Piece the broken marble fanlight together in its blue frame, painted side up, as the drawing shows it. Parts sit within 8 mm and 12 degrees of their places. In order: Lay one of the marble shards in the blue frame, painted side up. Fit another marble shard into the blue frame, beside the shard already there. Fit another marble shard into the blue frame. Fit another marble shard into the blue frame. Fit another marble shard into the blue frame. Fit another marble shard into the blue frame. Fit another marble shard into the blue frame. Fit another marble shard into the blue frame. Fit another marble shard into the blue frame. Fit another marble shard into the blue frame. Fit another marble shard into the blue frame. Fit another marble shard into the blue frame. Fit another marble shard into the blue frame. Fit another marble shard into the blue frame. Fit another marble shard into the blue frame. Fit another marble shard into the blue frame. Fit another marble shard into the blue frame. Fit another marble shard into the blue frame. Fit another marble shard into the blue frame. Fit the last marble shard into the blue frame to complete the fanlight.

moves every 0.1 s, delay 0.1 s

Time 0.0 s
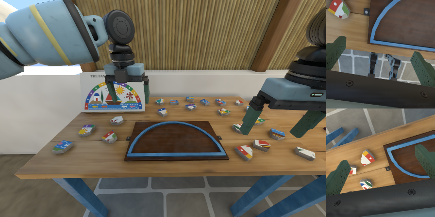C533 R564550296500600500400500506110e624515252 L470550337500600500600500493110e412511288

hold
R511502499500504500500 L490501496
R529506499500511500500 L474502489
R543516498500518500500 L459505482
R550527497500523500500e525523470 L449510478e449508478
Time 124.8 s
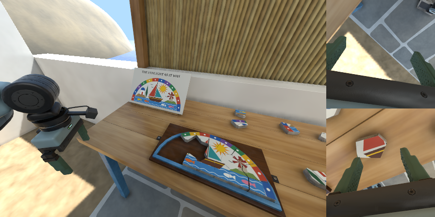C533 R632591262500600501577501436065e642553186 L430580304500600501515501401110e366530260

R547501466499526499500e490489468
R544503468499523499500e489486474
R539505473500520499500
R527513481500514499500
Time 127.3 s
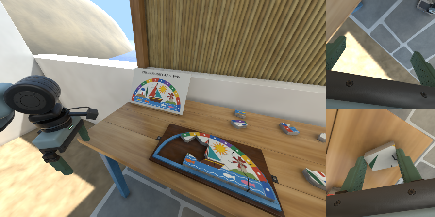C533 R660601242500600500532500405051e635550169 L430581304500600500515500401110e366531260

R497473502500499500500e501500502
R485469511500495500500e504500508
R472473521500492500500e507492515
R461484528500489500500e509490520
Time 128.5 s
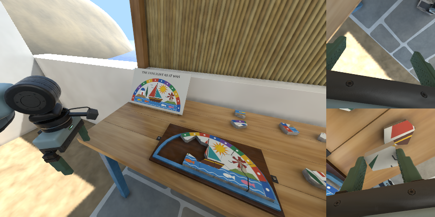C533 R619588270500600500571500430051e644546201 L430581304500600500515500401110e366531260

R452499535501480501500
R452500535501479500500e491496559
R451500535500479500500
R451499535500480500500
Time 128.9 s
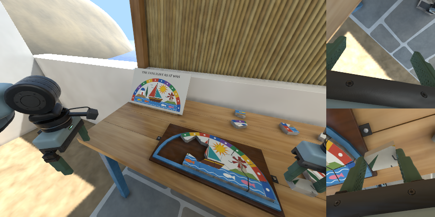C533 R595588287500600500591500459051e642545226 L430581304500600500515500401110e366531260

R451500535500480501500
R452500535501480501500
R452500534501481500500
R451500534501481500500e464497547
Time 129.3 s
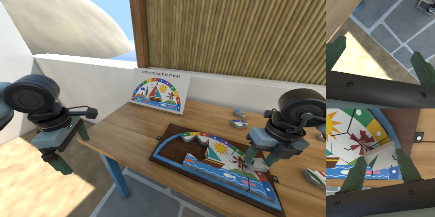C533 R574588302500600500599500488051e631544251 L430580304500600500515500401110e366530260

R451500535500482500500e461494543
R452499535500483500500e456496541
R452499535501485500500e454499537
R455501533501487500500e455500531
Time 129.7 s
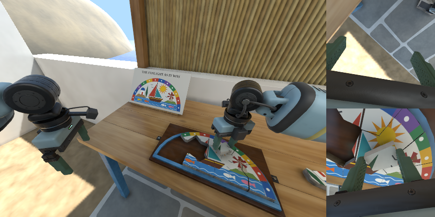C533 R555588315500600499599500513051e614543272 L430580304500600500515500401110e366530260

R460503529501488500500e458501525
R470506522501492501500e468501517
R482509514501495501500
R492506507
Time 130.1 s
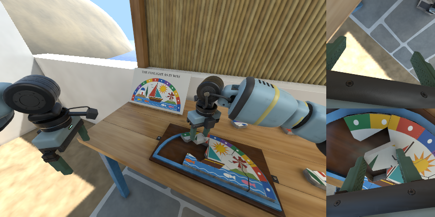C533 R536589329501600500595500532051e596543283 L430581304500600500515500401110e366531260

hold
hold
hold
hold
hold
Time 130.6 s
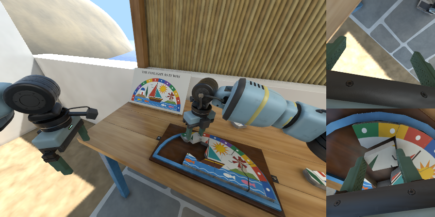C533 R532591331500600500594500535051e594544284 L430581304500600500515500401110e366531260

R502501501
R503502502500499499500
hold
R500501500
R500505500
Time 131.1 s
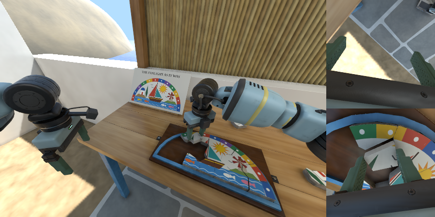C533 R533592332500600500594499535051e594544284 L430581304500600500515500401110e366531260

R500510500
R500512500
R500510500
R501506501
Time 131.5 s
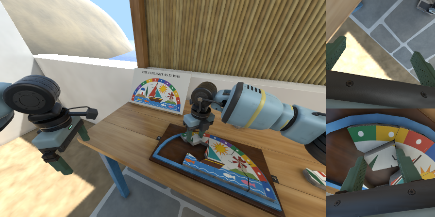C533 R533595332501600500593499536051e594546284 L430581304500600500515500401110e366531260

R501502502
R501500502
R500500502
hold
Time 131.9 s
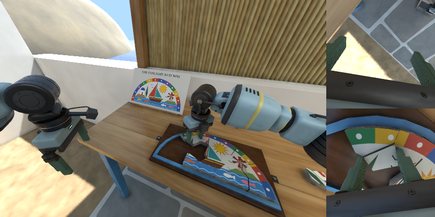C533 R533597332500600500593499536051e594547284 L430581304500600500515500401110e366531260

R500500502500500500510
R500500502500500500507
R500500501
hold
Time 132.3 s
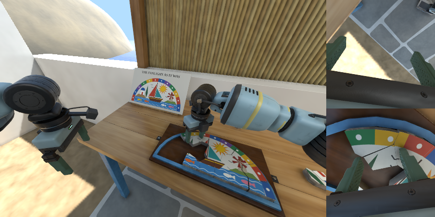C533 R533597333500600500593500536059e593547284 L430581304500600500515500401110e366531260

hold
hold
hold
R500492500
R503485498500501500500
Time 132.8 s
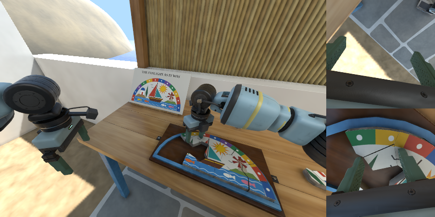C533 R533597333500600500593500536058e593547284 L430581304500600500515500401110e366531260

R518485487500506500500
R534490476500511500511
R545495469500516501500
R548498467500520501500
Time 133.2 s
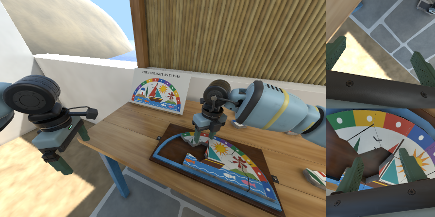C533 R543591326500600500597500525067e602544280 L430581304500600500515500401110e366531260

R549500465499523500500
R548500465499525500500
R549500465500526500500e540499456
R549500465500527500500e537497452
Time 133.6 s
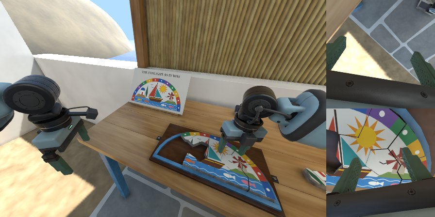C533 R565591311500600501599500490069e622545264 L430581304500600500515500401110e366531260

R549500465499528500500
R549500466499529500500
R549501466499529500500
R549500465499528500500
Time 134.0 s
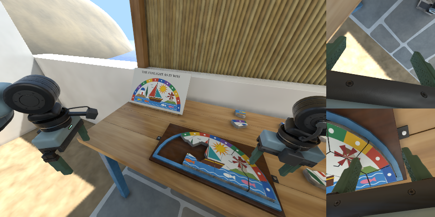C533 R586591296500600501586501449069e637545241 L430581304500600500515500401110e366531260

R549500465499527500500
R548500466499526499500
R548500466500525499500
R548500466500523500500
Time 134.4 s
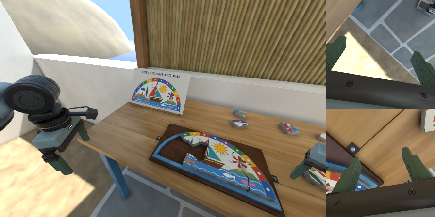C533 R608591281500600500559500419069e644546216 L430581304500600500515500401110e366531260

R546503468499520500500
R540508472499517499500e496503460 Le500499500
R528513481500512499500
R515515490500507500500
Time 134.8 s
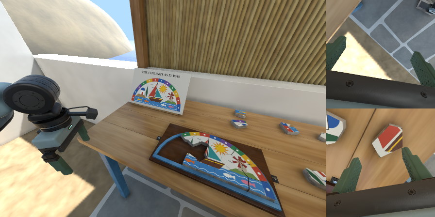C533 R626593268500600500533500406069e643546195 L430580304500600500515500401110e366530260

R507510495
R502503499500501500500
hold
hold
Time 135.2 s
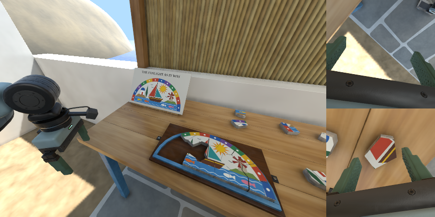C533 R629597266500600500529500404069e643547190 L430581304500600500515500401110e366530260

R499506501
R499511501
R499511501
R500507500
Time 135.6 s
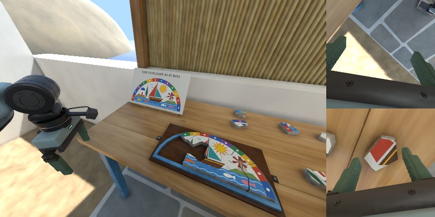C533 R629600267500600500529500404069e643547190 L430581304500600500515500401110e366530260

R500503500
hold
hold
R500500500500500500462
hold
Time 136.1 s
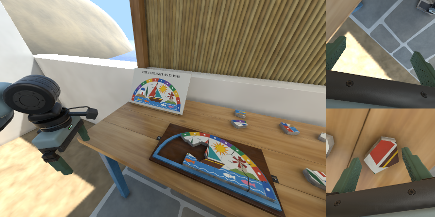C533 R629601267500600500529500404069e643547190 L430581304500600500515500401110e366530260

hold
hold
hold
hold
R500487500
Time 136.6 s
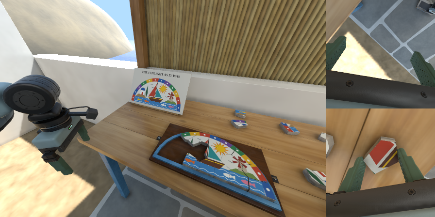C533 R629601267500600500529500404055e643547190 L430581304500600500515500401110e366530260

R497473502
R483469509500499500500
R467473517
R455483524500498500500
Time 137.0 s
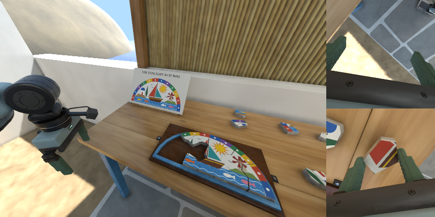C533 R624591269500600500529500404055e643546193 L430580304500600500515500401110e366530260

R448494528500497500500
R444499528500497500500
R444500528500497500500e495497559
R445500528500497500500e490495559
